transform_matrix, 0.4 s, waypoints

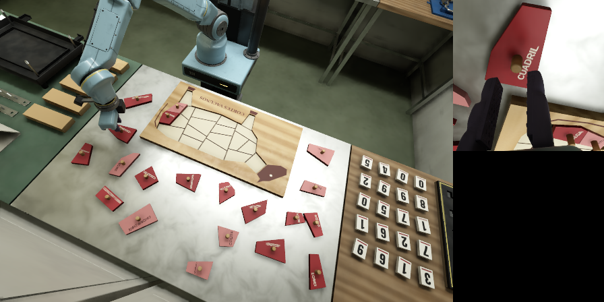R 662 -89 57, 0 0 -100, -87 -49 0, 26. Base. Camera 960 373 697, -48 -10 -87, -38 92 10
matrix: 0.492 -0.871 0.003 0.662 -0.871 -0.492 0.003 -0.089 -0.001 -0.004 -1.000 0.057; gripper: 0.026
base: 0.000 0.000 0.000

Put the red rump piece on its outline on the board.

matrix: 0.485 -0.875 0.007 0.667 -0.875 -0.485 0.010 -0.085 -0.005 -0.011 -1.000 0.029
